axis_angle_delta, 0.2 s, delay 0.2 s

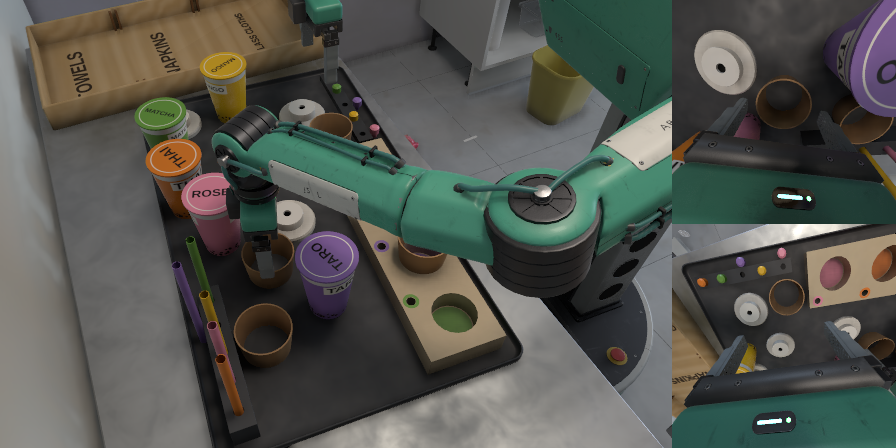R 492 -244 957, 0 0 -100, 0 100 0, 110. L 675 17 828, -1 0 -100, 26 97 -1, 99. Camera 764 569 1516, -22 -61 -76, -94 35 -1

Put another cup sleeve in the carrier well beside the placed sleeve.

right position: 0.0 0.0 0.0
left position: 0.0 0.0 -0.5; rotation: 0.36 -0.75 -0.56 0.4
